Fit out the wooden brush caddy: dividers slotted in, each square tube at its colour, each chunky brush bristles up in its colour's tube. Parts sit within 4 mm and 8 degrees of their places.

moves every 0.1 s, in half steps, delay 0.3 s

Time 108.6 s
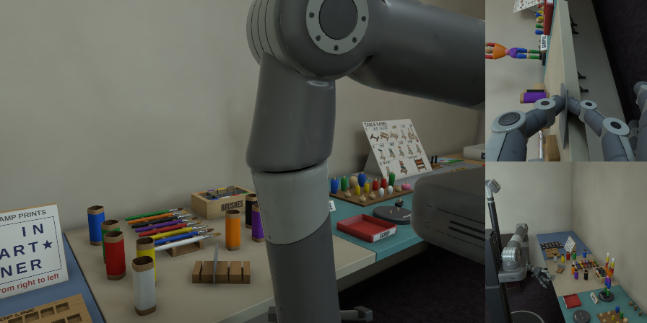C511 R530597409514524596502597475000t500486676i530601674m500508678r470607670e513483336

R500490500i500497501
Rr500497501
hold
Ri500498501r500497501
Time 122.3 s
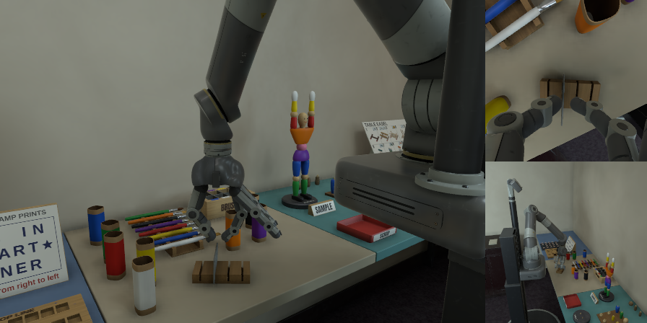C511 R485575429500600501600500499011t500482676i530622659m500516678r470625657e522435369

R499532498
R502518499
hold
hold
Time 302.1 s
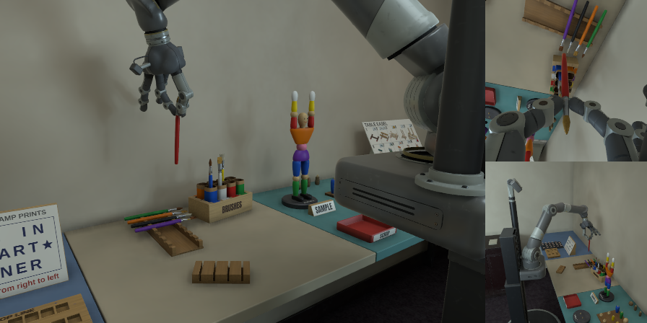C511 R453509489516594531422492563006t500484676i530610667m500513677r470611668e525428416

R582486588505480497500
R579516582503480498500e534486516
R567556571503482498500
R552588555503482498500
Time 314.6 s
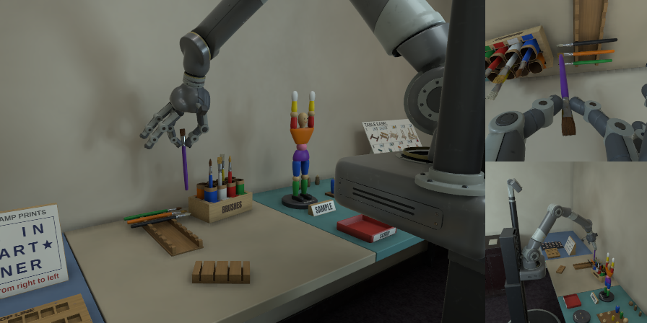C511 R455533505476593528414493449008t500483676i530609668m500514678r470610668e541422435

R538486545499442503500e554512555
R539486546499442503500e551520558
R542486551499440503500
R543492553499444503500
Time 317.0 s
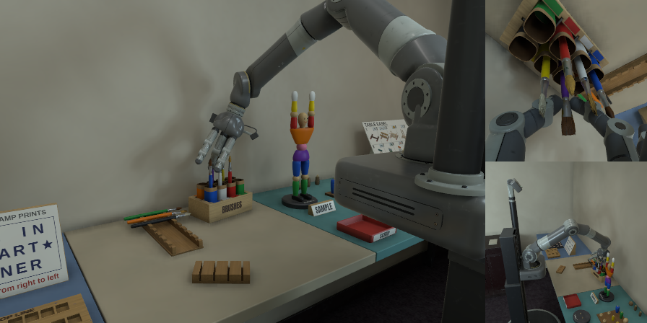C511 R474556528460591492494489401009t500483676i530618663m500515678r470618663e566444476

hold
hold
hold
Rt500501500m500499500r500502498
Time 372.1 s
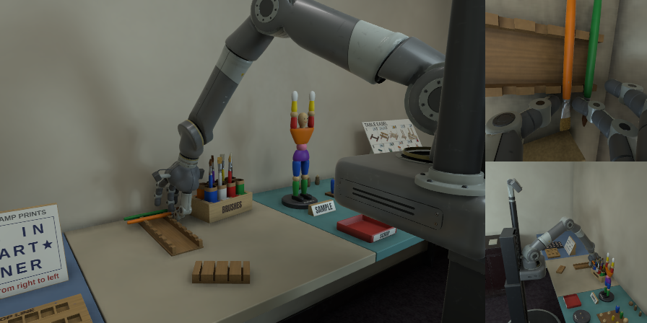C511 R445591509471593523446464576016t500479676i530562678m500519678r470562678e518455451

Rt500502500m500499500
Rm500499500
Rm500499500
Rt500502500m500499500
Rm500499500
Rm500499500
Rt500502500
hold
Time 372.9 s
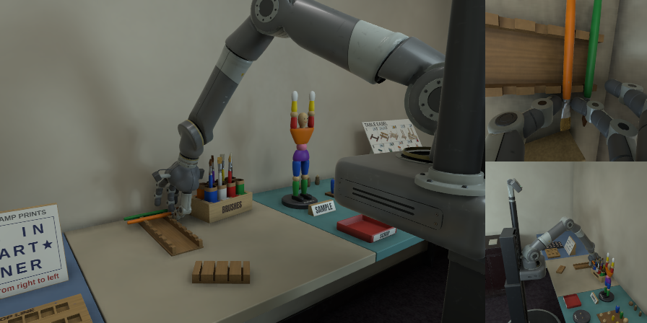C511 R445591509471593523446464576012t500482676i530562678m500517678r470562678e518455451

Rt500502500
Rm500498499
Rt500502500m500497499
hold
Rt500502500
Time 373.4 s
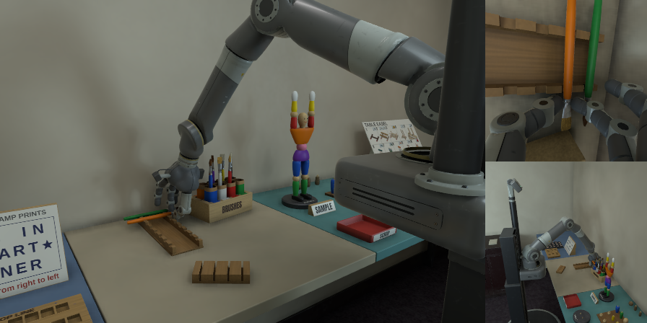C511 R445591509471593523446464576010t500483676i530562678m500517678r470562678e518455451

Rt500503500
hold
Rt500504499
hold
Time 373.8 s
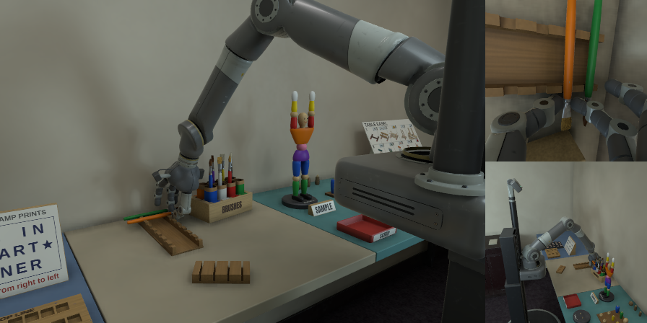C511 R445591509471593523446464576010t500484677i530562678m500517678r470562678e518455451

hold
hold
R499482498497498499500
R500460496493498500500
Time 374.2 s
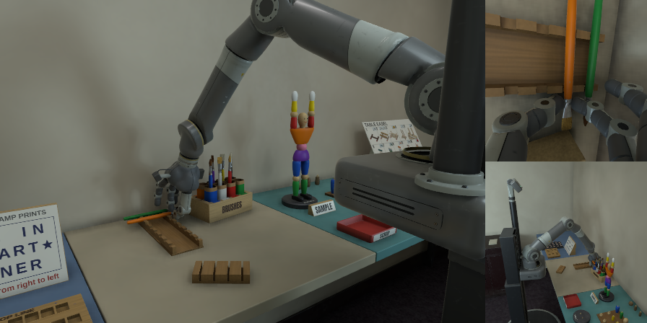C511 R445591509471593523446464576009t500485677i530562678m500517678r470562678e518455451

R497442492488498503500
R493436485485496502500
R485432481484496501500
R480434477484498501500
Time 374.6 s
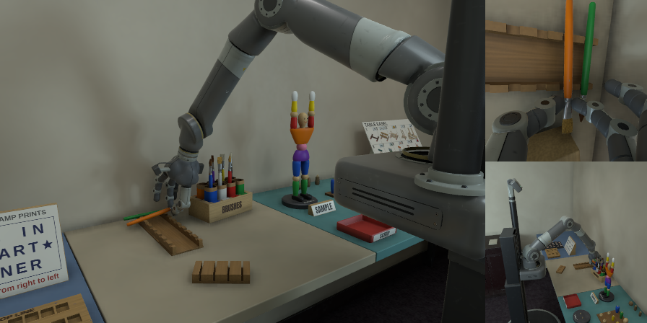C511 R445585508470594519446467577009t500485677i530562678m500517678r470562678e520452452

R479444478484498501500
R482458483487498501500
R489478490t500501499
hold
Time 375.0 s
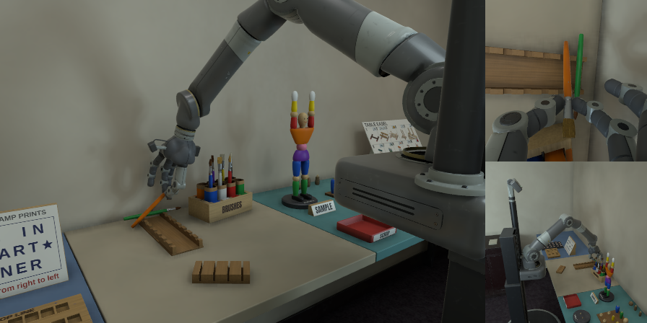C511 R441571503469595508444475579008t500486677i530562678m500517678r470562678e527446453

hold
hold
hold
R509506499
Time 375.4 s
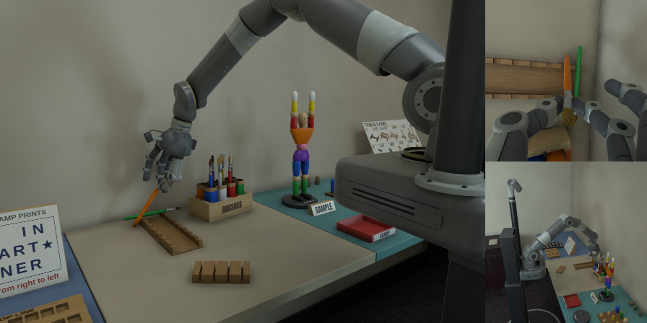C511 R439566501468595503444479580004t500487676i530562678m500515677r470562678e528445454

R515512498503500501500
R517514501504500500500
R518516503
R517518504504502500500
R514518507504502500500
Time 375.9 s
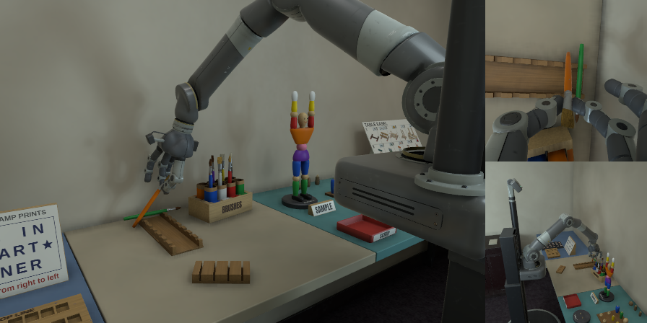C511 R441568501468595504444478580004t500487676i530562678m500515677r470562678e529444454

R512520511504500500500
R512524516506500498500
R511526517506502498500
R506524517507502500500
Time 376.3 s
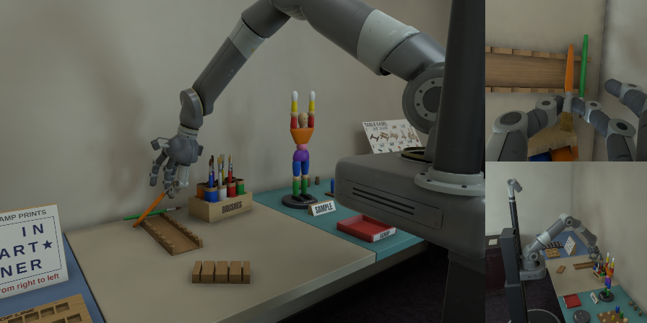C511 R444571502469595507444476579004t500487676i530562678m500514677r470562678e529444454

R505526518507502500500
R504526517507500500500
R500528512509500499500
R498530508509502499500
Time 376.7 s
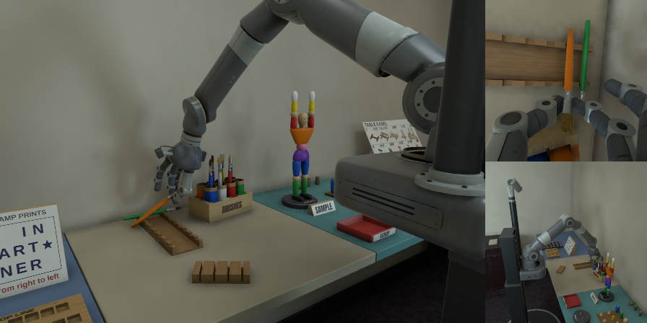C511 R446577506469594512445472579004t500487676i530562678m500514677r470562678e528446454

R494530506507502500500
R496530505507502500500
R497530502508502497500
R497526499506502498500
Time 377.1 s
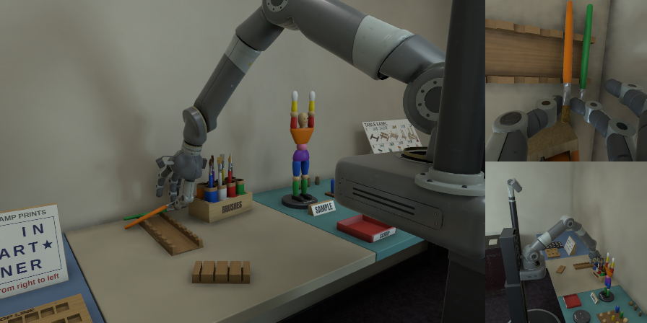C511 R446584509470594517445468577004t500487676i530562678m500514677r470562678e524450454

R499514498504500500500
hold
R500498500
hold
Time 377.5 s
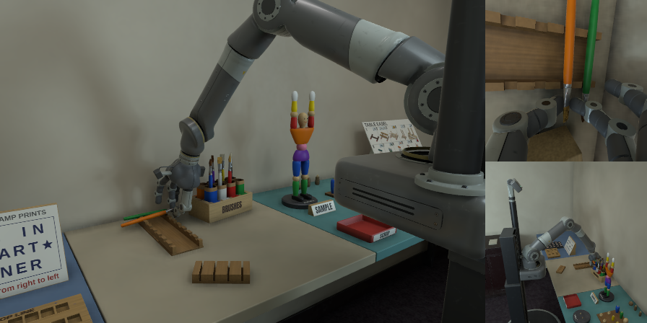C511 R445590510471593522446465576004t500487676i530562678m500514677r470562678e519454452

Rt500499499m500502500
R500500500
hold
Rt500499500m500503501
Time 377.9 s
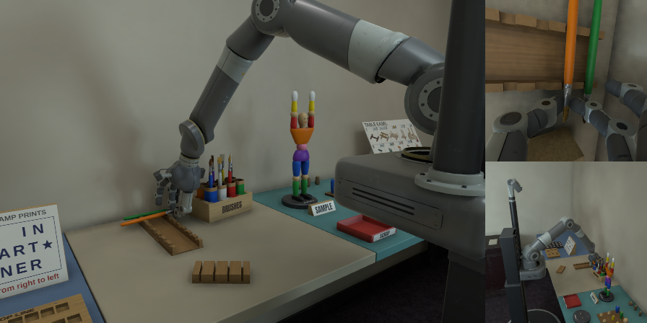C511 R446591510471593523446464576004t500487676i530562678m500514677r470562678e518454451

Rt500498500
Rm500503501
Rt500498500
Rt500498500m500502500
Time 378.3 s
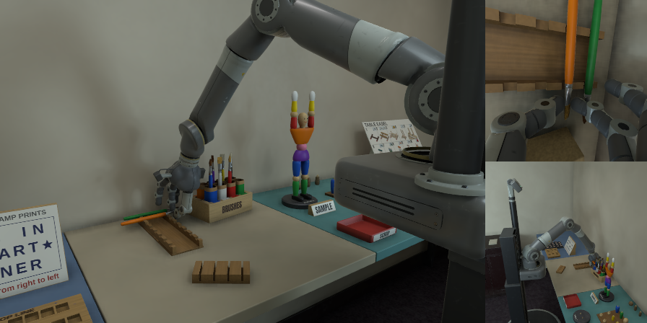C511 R445591510471593523446464576008t500486675i530562678m500517677r470562678e518455451

Rt500498500
Rt500497500
hold
Rt500497500
Rt500497501
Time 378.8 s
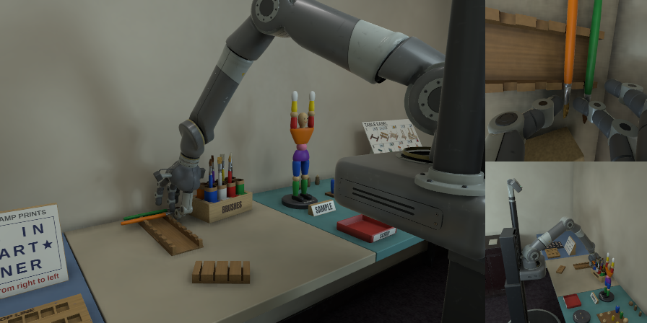C511 R445591510471593523446464576014t500483675i530562678m500520678r470562678e518454451

R502498499t500496501
R505486497
R507474493
R499468484501502497500
R487470475501502494500
R470480472504502491500
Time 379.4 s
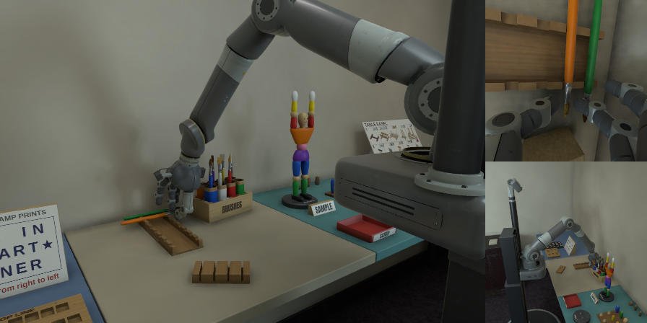C511 R446590509471593523446464576018t500479676i530562678m500520678r470562678e519453451

R460492471505504490500
R455498467505504490500
R455498467505504490500
R460496471505504490500
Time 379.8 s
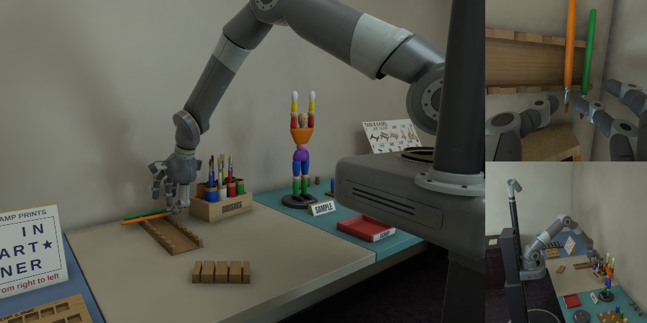C511 R443583505475594525445465576019t500478676i530562678m500520678r470562678e516450443

R466498477504504491500
R480498487
hold
hold
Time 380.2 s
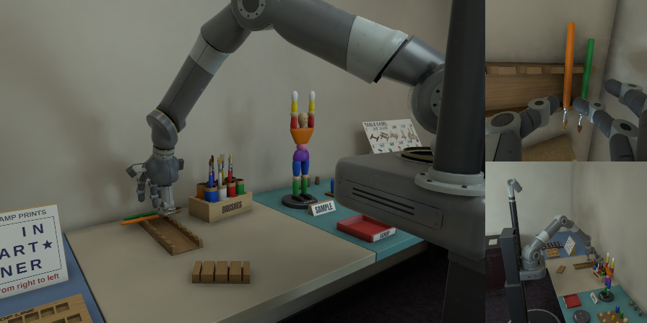C511 R434583498483594528445467577019t500478676i530562678m500520678r470562678e507455432

hold
R498512504
R496522509500498500500
R496526509
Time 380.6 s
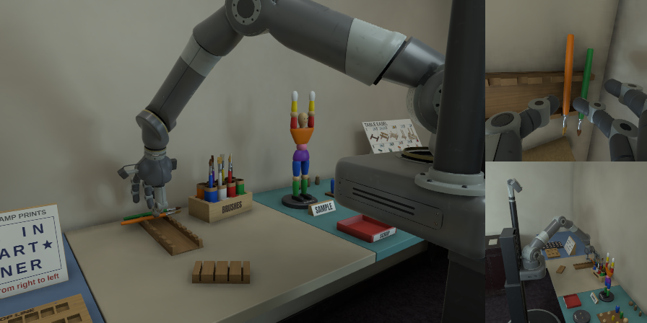C511 R432583496485594529445467577019t500478676i530562678m500520678r470562678e505457429

R496524509
R497522507
R499520506
R498510504
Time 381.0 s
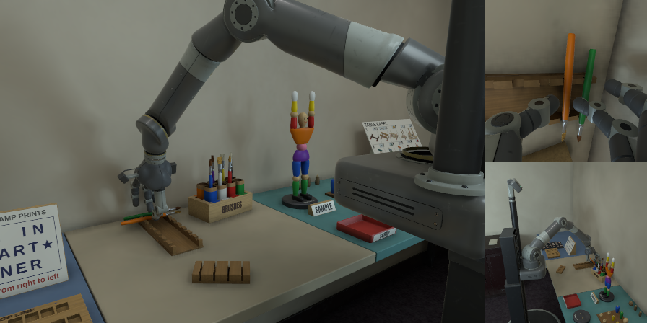C511 R431586497485594529445468577019t500478676i530562678m500520678r470562678e504461431

hold
hold
Rm500498500
Rt500503500m500495498
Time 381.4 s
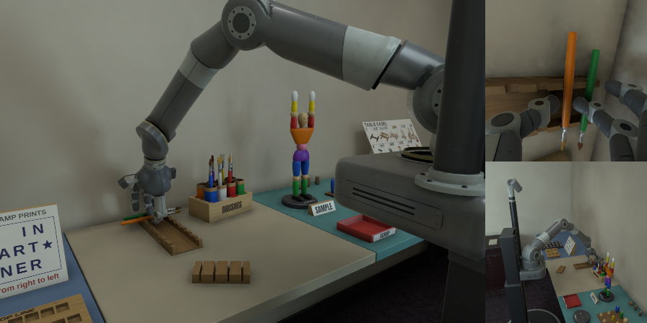C511 R430590499485594529445467577019t500478676i530562678m500520678r470562678e503464432

hold
Rm500496499
Rt500501501m500496499
Rt500501501m500496499
Rm500496498
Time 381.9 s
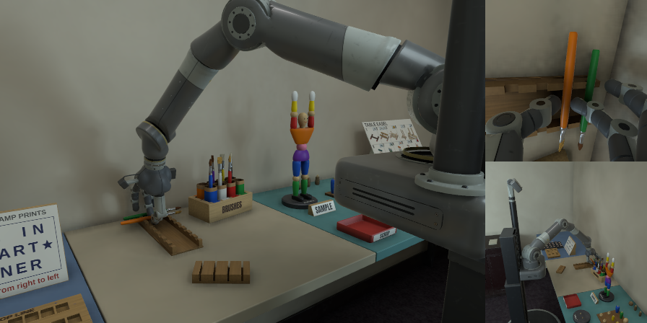C511 R430590499485594529445468577012t500481675i530562678m500516676r470562678e503464432

Rt500502500
Rt500501500
Rm500497499
hold
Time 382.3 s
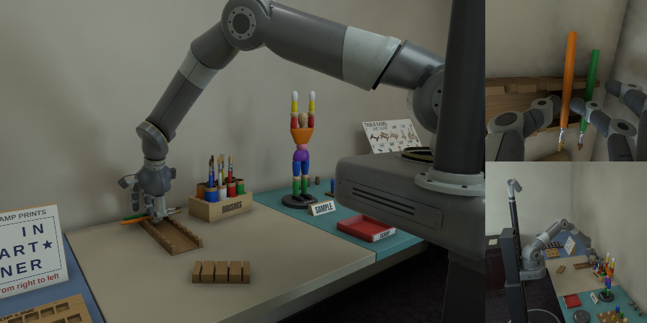C511 R430590499485594529445467577010t500482676i530562678m500515676r470562678e503464432

hold
R502486499
R503472498
R513462487
R527464471t500502500
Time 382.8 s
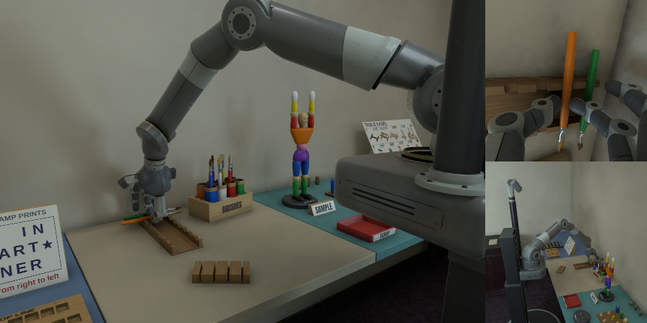C511 R430590499485594529445468577010t500482676i530562678m500515676r470562678e503464432

R540478455
R551494446
R553500442
R553500442t500503500
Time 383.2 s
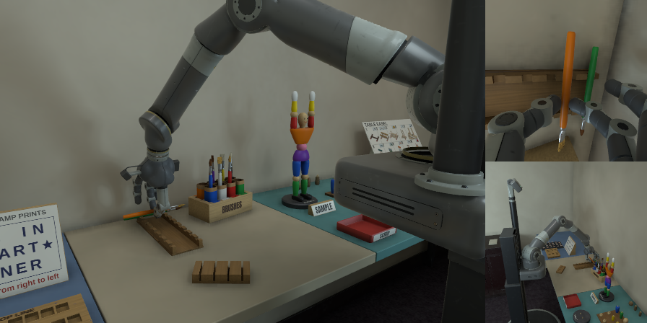C511 R433584496485594529445467577010t500481677i530562678m500514676r470562678e505456429

R555500441
R552502443
R539512456
R525520472
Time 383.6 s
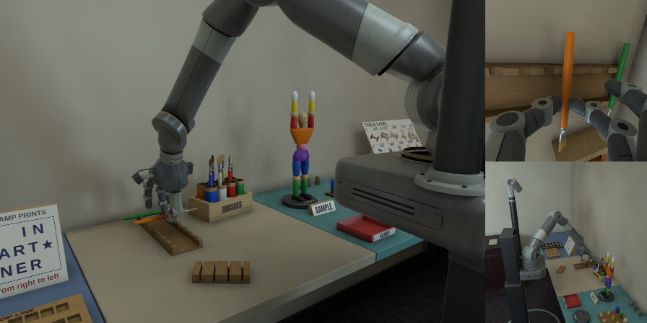C511 R446583481484594529445467576009t500482677i530562678m500514676r470562678e509446421

R512516490
hold
hold
hold
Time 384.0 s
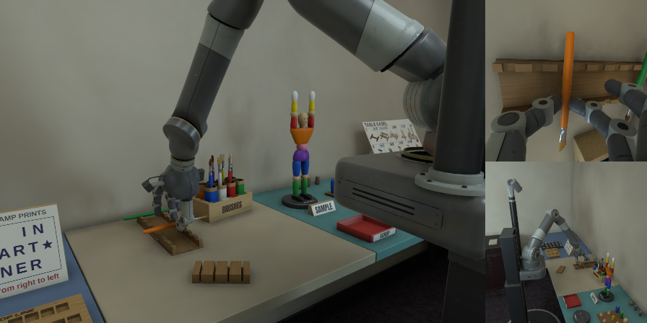C511 R454586473485594529445467576009t500482677i530562678m500514676r470562678e511442415

R502508499
R502516499
R500520500
R500518500
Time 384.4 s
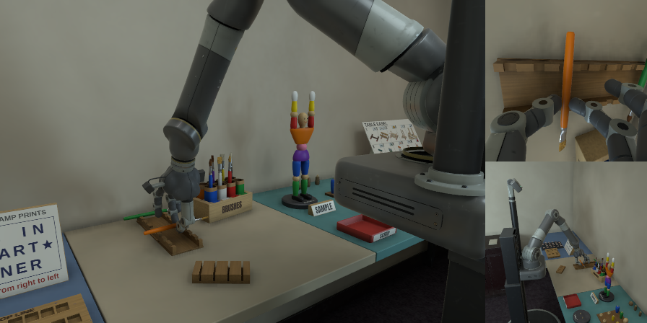C511 R454586473485594529445467577009t500482677i530562678m500514676r470562678e511442415

R500510500
hold
hold
Rt500498499m500502499
